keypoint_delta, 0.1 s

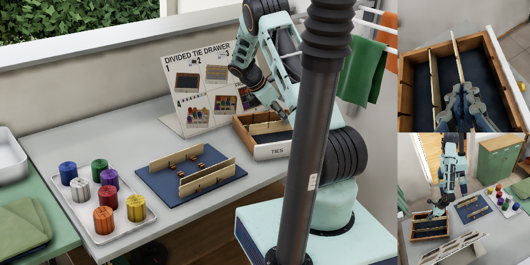R 306 719 1303, 60 78 18, 28 0 -96, 2. Base. Camera 816, 1 51 86, 100 -1 0

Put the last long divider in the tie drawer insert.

R500517500501500495499500504 B500500500
